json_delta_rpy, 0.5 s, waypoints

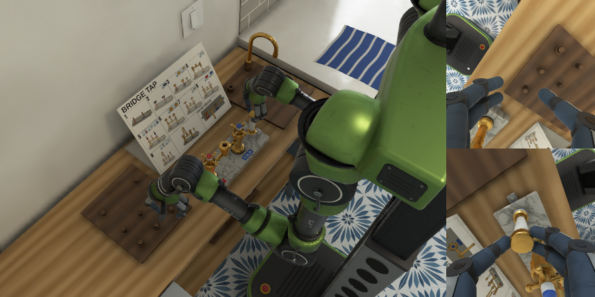R 472 -128 156, 0 1 -100, -93 37 1, 23, tips 0 -20 145, 12 20 146, -12 20 147. L 441 341 173, 0 0 -100, 83 55 0, 46, tips 0 32 145, 12 -31 147, -12 -30 146. Base. Camera -10 644 1262, 35 -44 -83, -78 -62 0

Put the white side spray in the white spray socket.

{"right": {"position": {"x": 0.5, "y": -0.4, "z": 1.4}, "grip": 0.23, "thumb": {"thumb_x": 0.0, "thumb_y": -3.8, "thumb_z": 0.2}, "index": {"index_x": 0.0, "index_y": 3.2, "index_z": 0.1}, "middle": {"middle_x": 0.0, "middle_y": 3.4, "middle_z": 0.2}}, "left": {"position": {"x": -0.1, "y": 0.0, "z": 0.0}, "thumb": {"thumb_x": 0.0, "thumb_y": 0.1, "thumb_z": -0.1}, "index": {"index_x": 0.0, "index_y": -0.1, "index_z": -0.5}, "middle": {"middle_x": 0.0, "middle_y": -0.7, "middle_z": -0.3}}}
